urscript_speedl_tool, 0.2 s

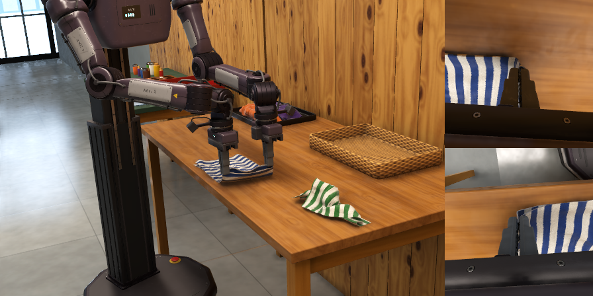R -26 536 1470, 2 100 -5, -41 5 91, 3. L 107 536 1520, 2 100 -5, 40 -5 -92, 2. Base. Camera 588, -2 30 95, 100 6 0

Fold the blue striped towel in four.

speedl(in_tool([0.002, 0.012, -0.022, 0.06, -0.01, 0.00]), a=5) # right
rq_move(249) # right
speedl(in_tool([0.000, -0.013, -0.019, -0.06, 0.01, 0.00]), a=5) # left
rq_move(248) # left
set_base([0.000, 0.000, 0.00])
